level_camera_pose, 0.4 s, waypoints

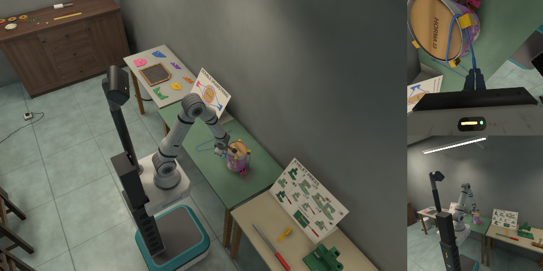R 85 1507 1166, -2 95 32, -45 28 -85, 3. Base. Camera 1718, -1 76 66, 100 2 0
R521877541498595532455528415003 B500500500

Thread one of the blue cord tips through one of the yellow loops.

R513867549505598519429516432000
